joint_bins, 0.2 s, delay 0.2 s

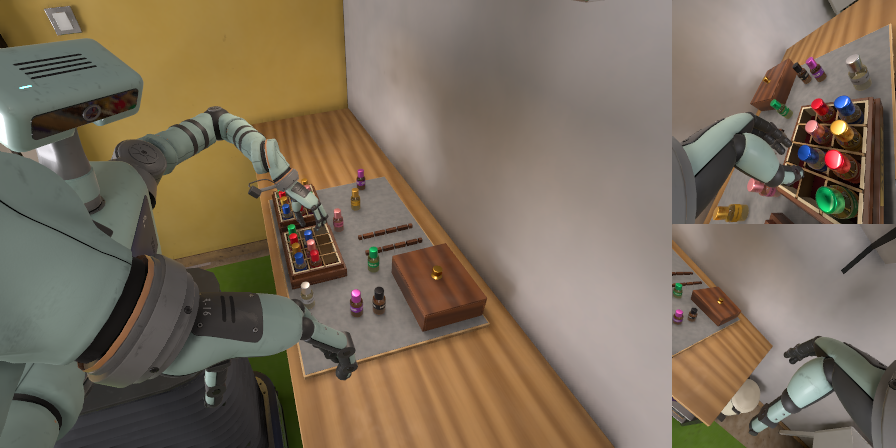R joints -36 101 101 109 150 -126 73, 336 -408 419, 0 0 -100, 100 0 0, 81, tips 13 -10 103, 18 89 104, 3 90 105. L joints 64 73 -51 133 81 -72 61, 446 147 105, 1 -1 -100, -79 62 -1, 29, tips 12 -19 105, 18 -60 106, 3 -60 106. Torso joints 184. Base. Camera 360 -557 685, 16 75 -64, 96 -27 -7

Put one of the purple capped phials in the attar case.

128 128 128 128 128 128 128 255 128 128 128 128 128 128 128 128 128 125 134 132 99 152 141 81 94 128 128 128 128 128 128 128 128 128 128 128 128 128
